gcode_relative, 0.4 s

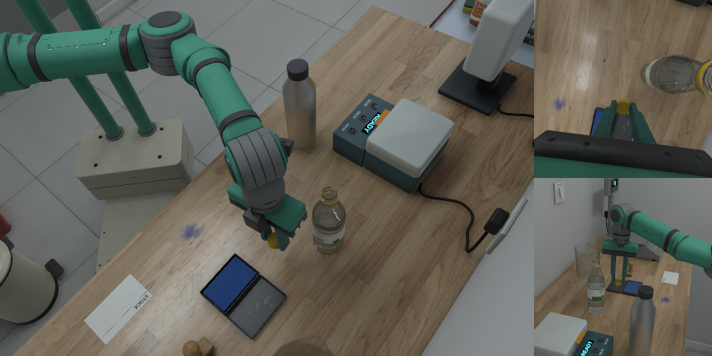R 388 593 98, 0 1 -100, 63 78 0, 30. Camera 734 634 862, -54 -5 -84, 8 99 -11

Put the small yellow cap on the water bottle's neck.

G91 G1 X-35.0 Y20.5 Z91.1 A0.0 B-0.3 C5.1 S0.3
